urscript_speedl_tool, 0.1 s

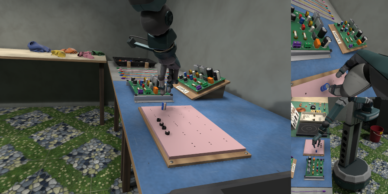R 82 156 539, 0 100 3, 64 -2 77, 12, tips 15 28 125, 15 66 126, 7 44 74. Base. Camera 1044, 3 33 94, 100 -8 0

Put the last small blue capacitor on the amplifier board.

speedl(in_tool([0.001, -0.008, 0.102, 0.00, 0.00, 0.00]), a=5)
rq_move(223)
set_thumb([0.000, 0.000, 0.000])
set_index([0.000, 0.000, 0.000])
set_middle([0.000, 0.000, 0.000])
set_base([0.000, 0.000, 0.00])
